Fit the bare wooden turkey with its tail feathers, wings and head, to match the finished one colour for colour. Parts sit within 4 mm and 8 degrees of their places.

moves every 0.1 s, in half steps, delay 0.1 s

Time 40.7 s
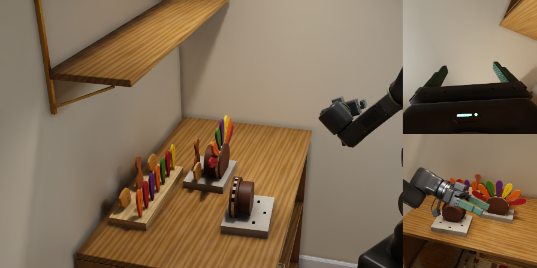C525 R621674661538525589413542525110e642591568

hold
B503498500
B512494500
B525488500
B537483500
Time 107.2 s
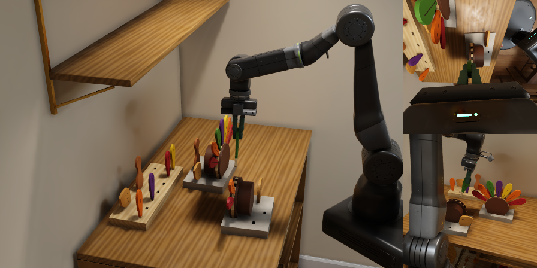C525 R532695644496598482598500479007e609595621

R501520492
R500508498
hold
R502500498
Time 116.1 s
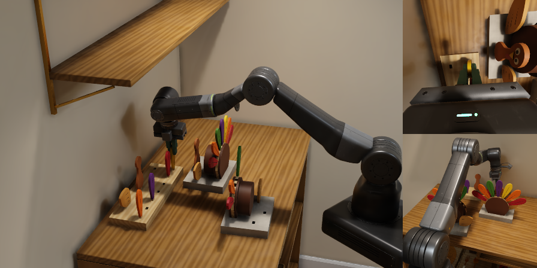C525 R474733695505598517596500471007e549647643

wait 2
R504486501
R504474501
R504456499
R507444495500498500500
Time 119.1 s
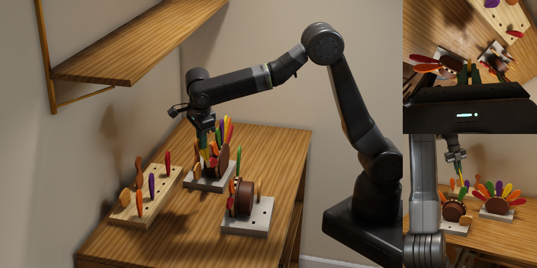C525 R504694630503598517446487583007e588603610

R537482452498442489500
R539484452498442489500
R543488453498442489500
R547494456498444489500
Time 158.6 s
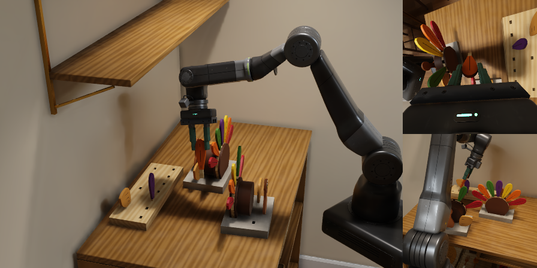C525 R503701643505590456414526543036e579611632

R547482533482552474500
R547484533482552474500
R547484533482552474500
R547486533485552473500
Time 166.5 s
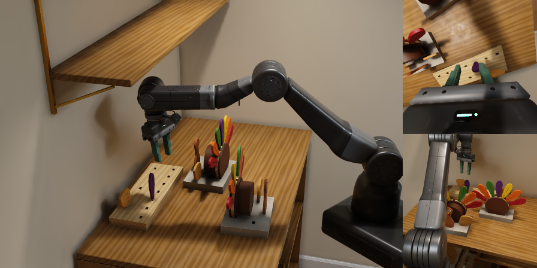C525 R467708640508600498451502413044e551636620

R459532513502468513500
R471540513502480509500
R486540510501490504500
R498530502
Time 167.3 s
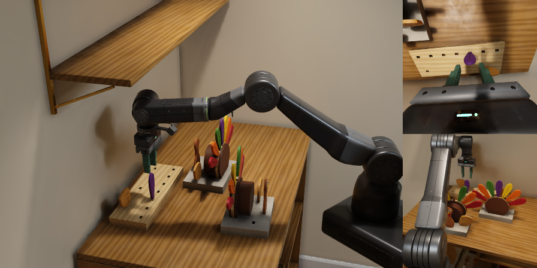C525 R458719643500600500471500404044e547643620

R502516500
R502534498
R504548499500498500500
R504548499
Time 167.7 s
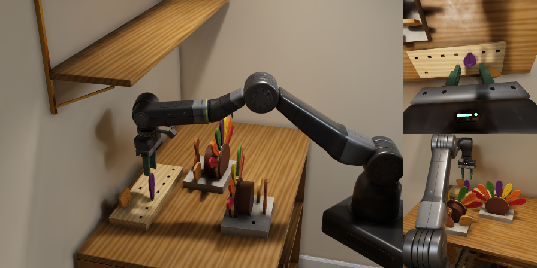C525 R458725643500600500472500404044e546644620

R504542501
R502532500
R502516500
R502504498
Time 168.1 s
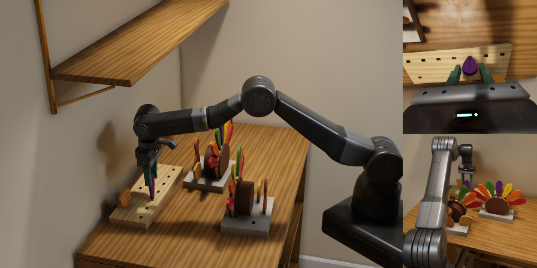C525 R458733643500600500472500404044e544647621

hold
R502496498500500502460
R502496500500500500460
R504496501500500500460
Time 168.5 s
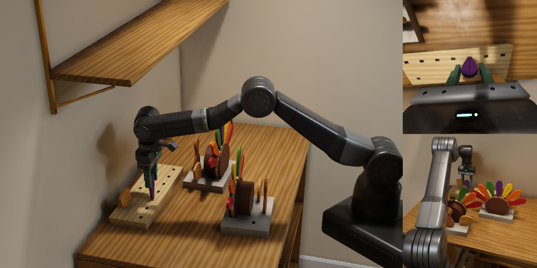C525 R458733643500600500472500404044e544647621

hold
R502498500500500500460
hold
hold
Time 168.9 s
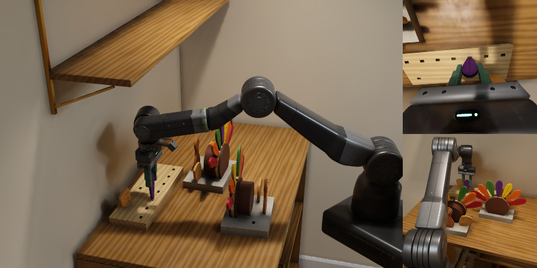C525 R458733643500600500472500404036e544647621

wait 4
R504486499
R504472499
R504454499500502502500
R506444499500504500500
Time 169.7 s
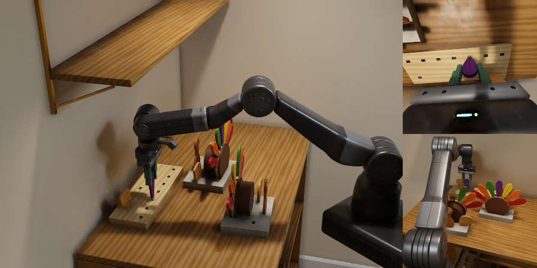C525 R458730643500600500472500404036e546645621

R519438497500518500500
R532438494500534500500
R538446491500546500500
R541458489500556500500
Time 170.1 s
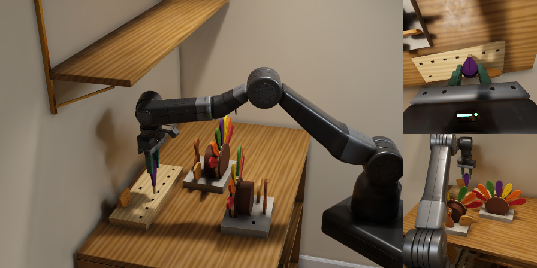C525 R463717642499600500455500410036e552635620

R541466489500560500500
R542468492500560500500
R544472492500560500500
R544474492500562500500
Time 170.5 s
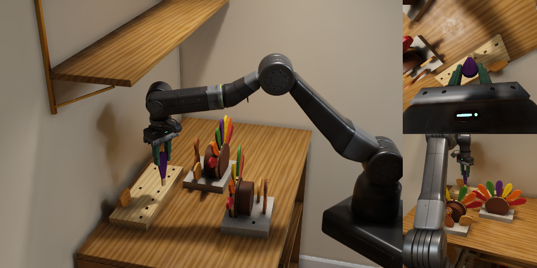C525 R471710640499600500421499438036e560625618

R545474490498562500500
R545474490498560498500
R545476490500560498500
R545478490500560500500
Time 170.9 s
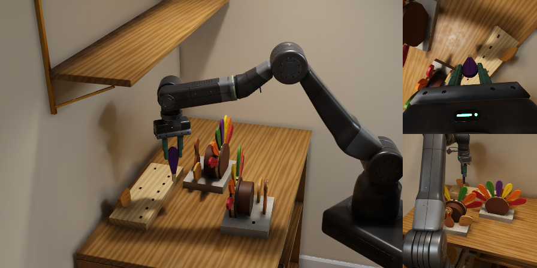C525 R480705638500600500402500479036e567618617

R547478488500560500500
R549478489500560500500
R547480488500562500500
R547480490500562500500
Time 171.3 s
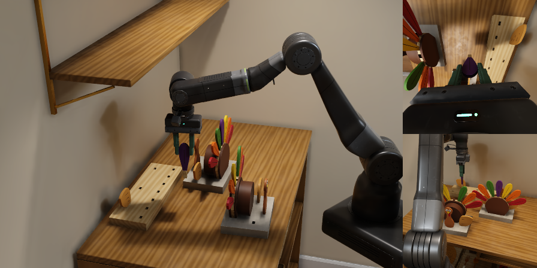C525 R490701636499600500403499524036e577610616

R547480490500560498500
R549482489500560498500
R549484489500560500500
R549484491500560500500
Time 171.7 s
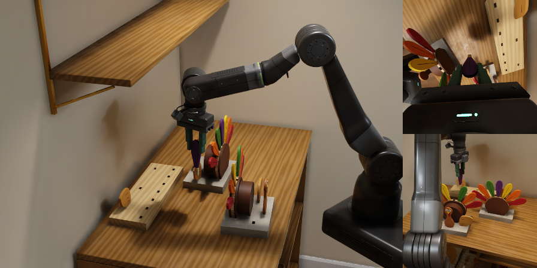C525 R499698633500600501423500564036e585605615

R549484491500562500500
R549484489500562500500
R549484489498560500500
R549486489498560500500
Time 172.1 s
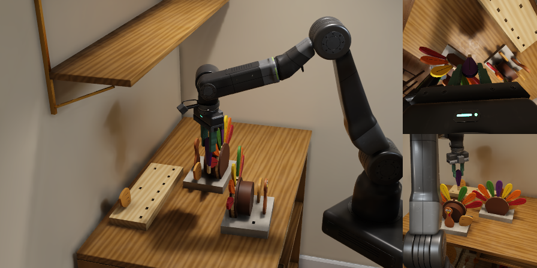C525 R509694631500600501460499592036e595600614

R549490489500560500500
R549490489500558500500
R551492489500552500500
R551496489500542498500
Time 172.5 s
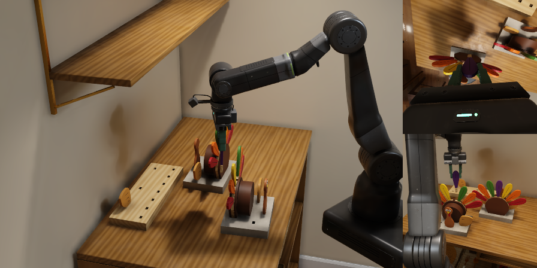C525 R521692628500600500507500600036e604596613

R547502490500528498500
R538508493500516500500
R523518496
R511522498498502500500
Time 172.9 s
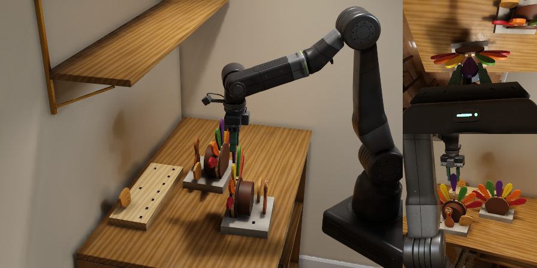C525 R528694627500600501521499598036e610594613

R502518500
R502508502
hold
R502500500
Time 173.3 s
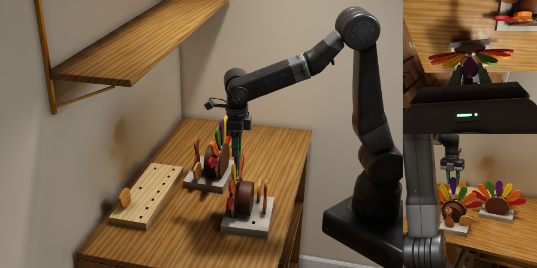C525 R529697627500600500521500598036e609595613

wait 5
R502498502
hold
hold
hold
R502500500
R502504500502500500500
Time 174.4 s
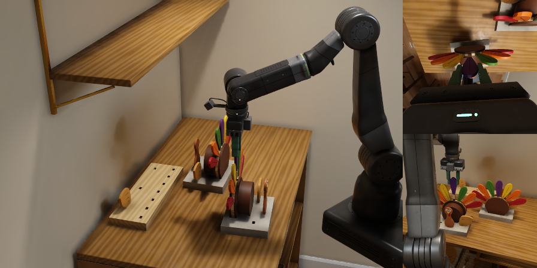C525 R529697627500600500521500598036e609595613

R502508500
R502510500
R504510503
R504510503
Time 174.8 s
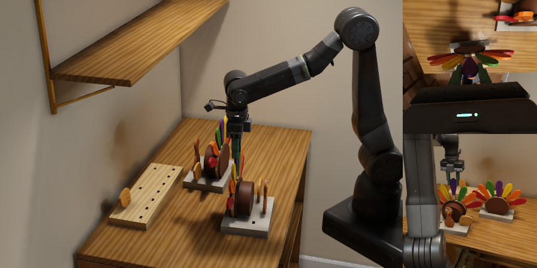C525 R528699627500600501521499598036e608595613

R502510500
R502512500
R502512500
R502510500
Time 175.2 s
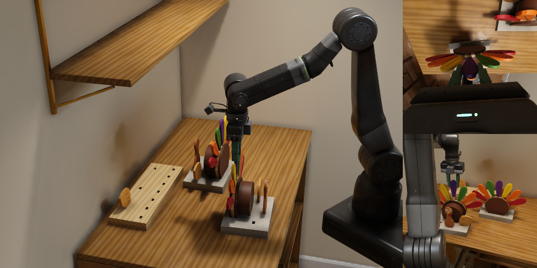C525 R529702627500600501521499598036e606595613

R502510500
R502510500
R502510502
R502510502
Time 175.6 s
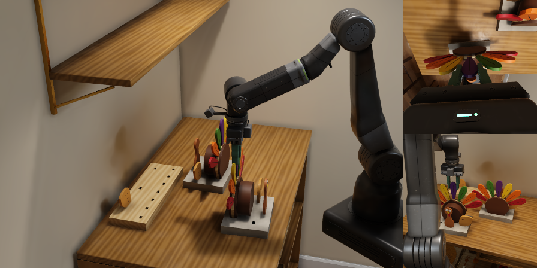C525 R529704627500600501521499598036e605596613

R504506501
R504502501
hold
hold
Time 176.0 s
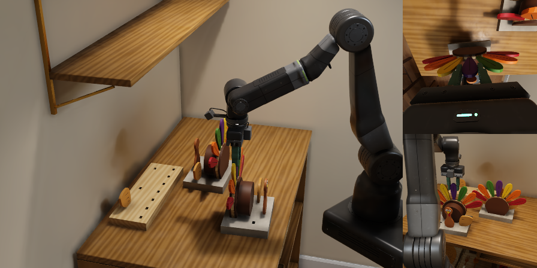C525 R529705627500600501521499598036e605596613

R502500500500500500510
R502500500500500500508
hold
hold
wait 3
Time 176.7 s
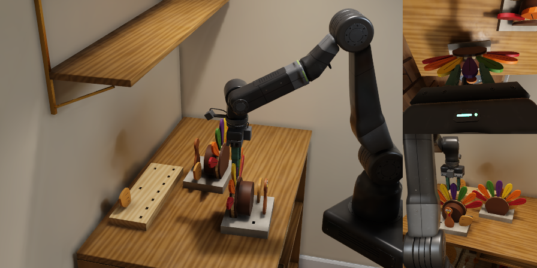C525 R529705627500600501521499598044e605596613

hold
hold
R502486502
R502474502
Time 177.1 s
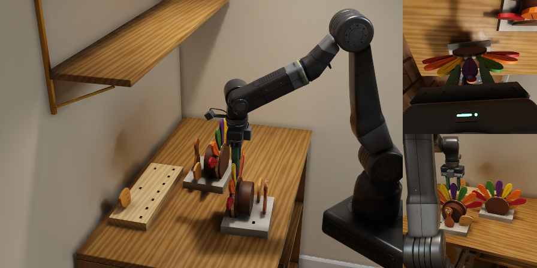C525 R529705627500600501521499598044e605596613

R502464500
R500462500
R490468500
R478478500500500500539
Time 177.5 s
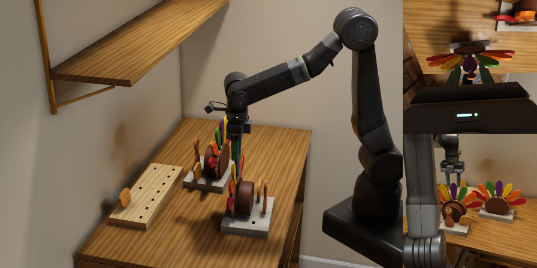C525 R528697627500600501521499598044e608595613

R452488497
R428496495
R407506495
R397512495502500502500
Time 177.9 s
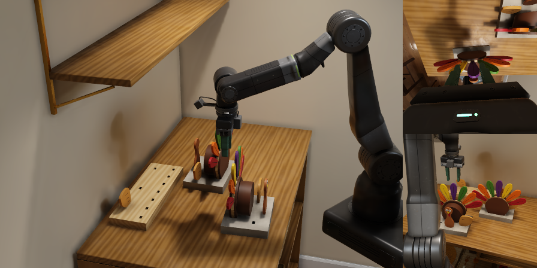C525 R516696626500600501521499598067e596599612

R393516496507502507500
R392518498510502510500
R392520498514500513500
R392522498516500513500
